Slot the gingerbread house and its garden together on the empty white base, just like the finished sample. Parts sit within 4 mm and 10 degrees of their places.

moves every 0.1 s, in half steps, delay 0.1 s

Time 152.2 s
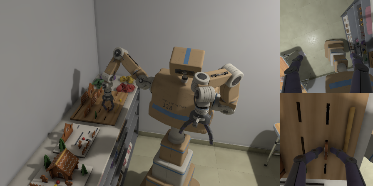C531 R436763617499600500599501484018t500482646i500517647e464644629 L568674442500600500411500546126t500575646i500426647e610613485

Rt500505500i500494500
Rt500505500i500494500
Rt500505500i500494500
Rt500501500i500498499
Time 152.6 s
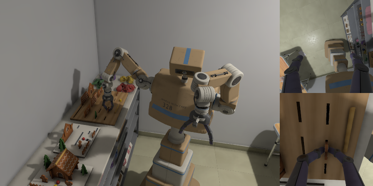C531 R436763617499600500599501484004t500489646i500510647e463644629 L568674442500600500411500546126t500575646i500426647e610613485

Rt500505498i500492496
Rt500509496i500486493
Rt500511494i500483491
R502494501i500484492
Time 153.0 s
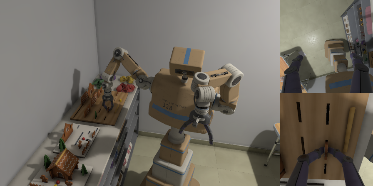C531 R436763617499600500599501484002t500490646i500509647e464644629 L568674442500600500411500546126t500575646i500426647e610613485

R502480501t500511495i500483492
R501466498i500484493
R496458485
R489460468498500501500
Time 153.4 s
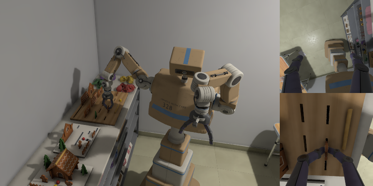C531 R435758616499600500599501484001t500490646i500508646e465642629 L568674442500600500411500546126t500575646i500426647e610613485

R481468443496502499500
R473478422494502500500
R471488413494500500500
R470492411496500499500
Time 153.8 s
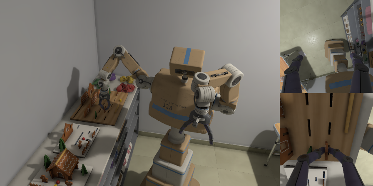C531 R430752602499600497599501483001t500491646i500509647e463640625 L568674442500600500411500546126t500575646i500426647e610613485

R470496409494500500500
R469498407494500500500
R467500405494500500500
R467500405494500500500e451562470
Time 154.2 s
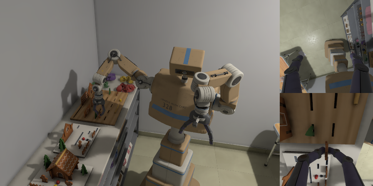C531 R423752581500600493599499483001t500491646i500509647e454646619 L568674442500600500411500546126t500575646i500426647e610613485

R469502407494500502500e454568467
R470504409494500502500e454578460
R472508416494500502500e459596461
R475510430494502502500e465620462
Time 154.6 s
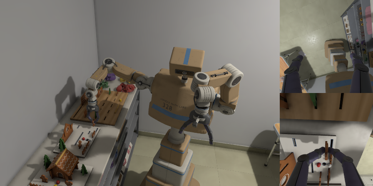C531 R416754560500599489599498483001t500491646i500509647e443660611 L568674442500600500411500546126t500575646i500426647e610613485

R485512452496502501500e481608466
R494512470e485564469
R498506486e495526483
hold
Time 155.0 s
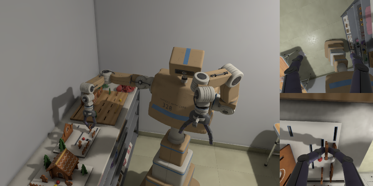C531 R412757551501599487598497482001t500491646i500509647e439680605 L568674442500600500411500546126t500575646i500426647e610613485

hold
hold
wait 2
R495500503
R489504505499500498500
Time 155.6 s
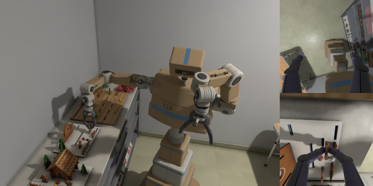C531 R412757550500599487598498482001t500491646i500509647e439680604 L568674442500600500411500546126t500575646i500426647e610613485

R489506505
R493508506
R499506504e499500498
R502504501e499496498
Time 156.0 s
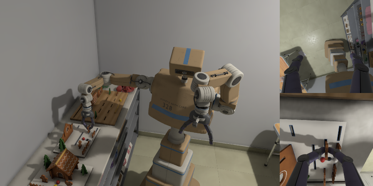C531 R409759551501599486598496482001t500491646i500509647e438682602 L568674442500600500411500546126t500575646i500426647e610613485

R502502499
R504504501
R505502505
R505500505
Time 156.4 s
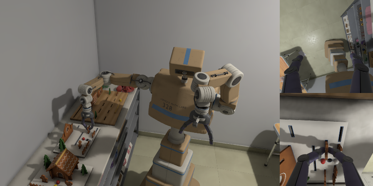C531 R409761551501599487598497482001t500491646i500509647e438682602 L568674442500600500411500546126t500575646i500426647e610613485

R505502503506500498500e496508485
R503504497512500497500e488504464
R502502491514500498500e486496456
R502502493514500498500e486488456
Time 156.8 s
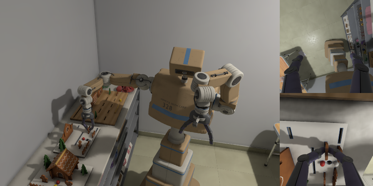C531 R409762551502600490598496482001t500491646i500509647e437682600 L568674442500600500411500546126t500575646i500426647e610613485

R501500496512500499500
R500496500508500500500e495494474
Re499494488
hold
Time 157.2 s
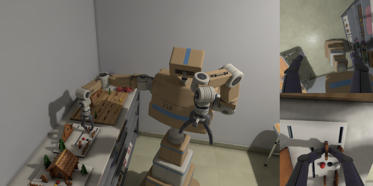C531 R409763550503600499598496482001t500491646i500509647e435680593 L568674442500600500411500546126t500575646i500426647e610613485

hold
Rt500508497i500487495
Rt500503499i500496498
Rt500499500i500501500
Rt500497500i500503500
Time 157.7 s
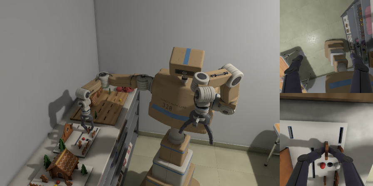C531 R409763550503600499598497482002t500490646i500509647e435679592 L568674442500600500411500546126t500575646i500426647e610613485

Rt500495500i500505500
Rt500484499i500515499
Rt500487500
Rt500491500i500510500
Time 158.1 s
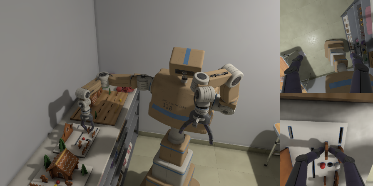C531 R409763550503600499598497482014t500484646i500514647e435679592 L568674442500600500411500546126t500575646i500426647e610613485

hold
hold
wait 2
R502494499
R502484501e499486498
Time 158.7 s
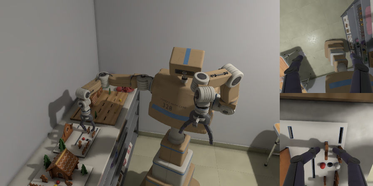C531 R409763550503600499598497482033t500475646i500524647e435679592 L568674442500600500411500546126t500575646i500426647e610613485

R504470501e499478498
R504456499e499468496 Le495502497
R504446499e500458494 Le493504498
R502438501e503450495
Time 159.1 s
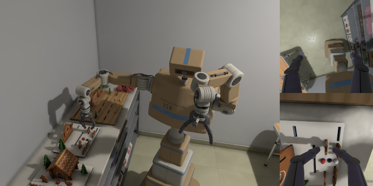C531 R409756550503600499598497482033t500475646i500524647e435675593 L568674442500600500411500546126t500575646i500426647e610612485

R502438501e505446495
R502450501e504456493
R503460503e504468493
R502476501e502480493
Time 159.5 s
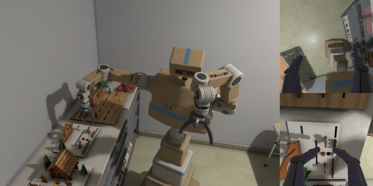C531 R409746550503600499598497482033t500475646i500524647e436665593 L568674442500600500411500546126t500575646i500426647e610613485

Re500490492
hold
hold
hold
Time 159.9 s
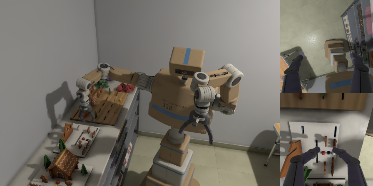C531 R409743550503600499598497482033t500475646i500524647e437662593 L568674442500600500411500546126t500575646i500426647e610613485

R506498498498500501500
R510502491493506498500
R514506484484514494500e500524515
R515506477475522490500e501540529
R511502480468530488500e505548544
